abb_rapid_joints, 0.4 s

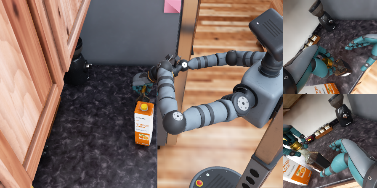R joints 61 6 -77 67 -73 19 -152, 479 232 97, -35 87 -34, 93 37 0, 91, tips 15 -6 125, 21 100 125, 4 99 125, -13 100 122, -28 100 105. L joints 128 74 -119 119 69 -76 66, 445 307 168, 0 0 -100, -94 -35 0, 20, tips 15 -27 124, 24 -61 125, 6 -62 125, -10 -40 65, -21 -39 58. Torso joints 773. Camera -217 924 1116, 50 -46 -73, -68 -74 0
T_ROB_R: MoveAbsJ [61.2,5.5,-76.7,66.6,-72.9,19.1,-152.1], vmax, fine, tool0;
T_ROB_R: g_MoveTo 90.6;
T_ROB_R: Set_thumb [15.4,-6.2,124.7];
T_ROB_R: Set_index [20.7,99.8,125.4];
T_ROB_R: Set_middle [3.7,99.2,125.5];
T_ROB_R: Set_ring [-12.7,99.9,121.8];
T_ROB_R: Set_little [-28.1,99.6,104.9];
T_ROB_L: MoveAbsJ [128.5,74.4,-118.6,119.1,69.0,-76.3,66.1], vmax, fine, tool0;
T_ROB_L: g_MoveTo 19.9;
T_ROB_L: Set_thumb [15.3,-26.5,124.0];
T_ROB_L: Set_index [23.7,-60.7,125.1];
T_ROB_L: Set_middle [6.2,-62.1,125.1];
T_ROB_L: Set_ring [-10.1,-39.9,64.5];
T_ROB_L: Set_little [-21.3,-39.2,57.6];
Set_torso [773.3];

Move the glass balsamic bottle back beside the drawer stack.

T_ROB_R: MoveAbsJ [61.2,5.6,-76.8,66.7,-73.0,19.0,-152.0], vmax, fine, tool0;
T_ROB_R: Set_thumb [15.4,-6.2,124.6];
T_ROB_R: Set_index [20.7,100.0,125.5];
T_ROB_R: Set_middle [3.8,99.3,125.4];
T_ROB_R: Set_ring [-12.7,100.1,121.8];
T_ROB_R: Set_little [-28.2,99.7,105.0];
T_ROB_L: MoveAbsJ [129.6,74.2,-117.3,117.4,70.9,-78.0,64.5], vmax, fine, tool0;
T_ROB_L: g_MoveTo 4.3;
T_ROB_L: Set_thumb [16.3,-42.5,119.7];
T_ROB_L: Set_index [22.7,-53.3,122.8];
T_ROB_L: Set_middle [5.5,-53.3,122.3];
T_ROB_L: Set_ring [-10.0,-39.8,60.3];
T_ROB_L: Set_little [-20.0,-39.7,54.9];
